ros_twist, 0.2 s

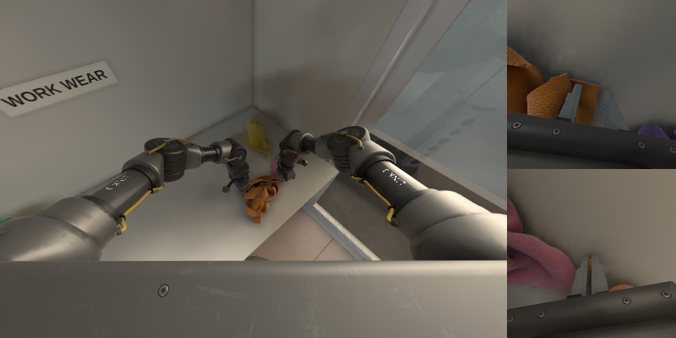R 580 -158 15, 0 0 -100, -94 -33 0, 4. L 512 64 21, 0 0 -100, 77 64 0, 31. Base. Head 0 56. Camera 121 0 788, 56 0 -83, 0 -100 0

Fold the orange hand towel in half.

right_twist: {linear: {x: 0.000, y: 0.000, z: 0.000}, angular: {x: 0.00, y: 0.00, z: 0.00}}
right_gripper: {position: 0.005}
left_twist: {linear: {x: -0.021, y: -0.016, z: -0.005}, angular: {x: 0.00, y: 0.00, z: 0.00}}
left_gripper: {position: 0.032}
cmd_vel: {linear: {x: 0.000, y: 0.000}, angular: {z: 0.00}}
head: {pan: 0.00, tilt: 0.00}
